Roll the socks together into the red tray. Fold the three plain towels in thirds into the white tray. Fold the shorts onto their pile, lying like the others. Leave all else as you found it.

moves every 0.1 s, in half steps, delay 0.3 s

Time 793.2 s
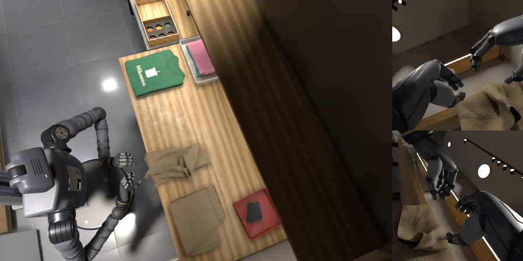C571 R443839288577502564455430555059t515510624i521584626m504584625r488584621l473586609e375858176 L437840309600501500499600499008t515466624i521443625m504443626r488443622l472440609e374846387

Lt499495500
Lt500496499i500502499m500501499
Lt501486495i499509497m500504498
Lt503473487i498516493m500508496
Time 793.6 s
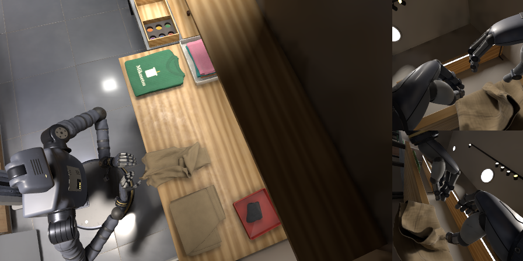C571 R442839289577501564452435559058t515510624i521583626m504584625r488584621l473586609e377856175 L437840309600501500499600499000t515461624i521448626m504449626r488449622l473447609e374846387

Lt503476488i499515493m500507496
Lt502486494i497509496m500503498
Lt501501501i495499500m501501500
Lt500507502i497497501m501499500
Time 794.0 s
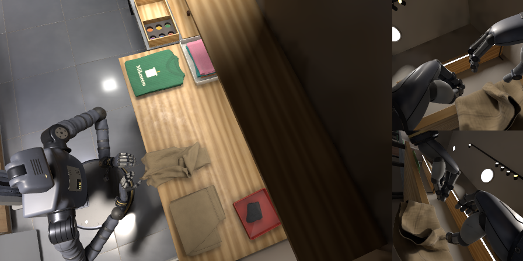C571 R442839288577501564452435559058t515510624i521583626m504584625r488584621l473586609e377856175 L437840309600501500499600499000t515454622i525452625m504451624r488449622l473447609e374846387

Lt500507502i500499501
Lt500507501m499500500
Li500499500
Lt499507501i500499500
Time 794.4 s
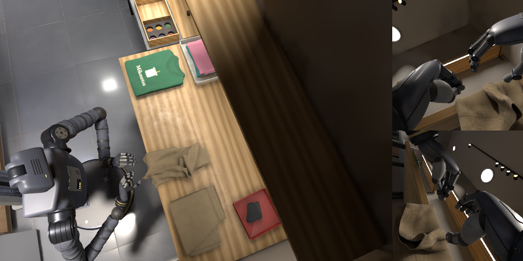C571 R442839288577501564452435559058t515510624i521583626m504584625r488584621l473586609e377856175 L437840309600501500499600499000t514450621i522451625m504450625r488449622l473447609e374846387

Li501498501m500499501
Lt499507501
hold
Li501497501
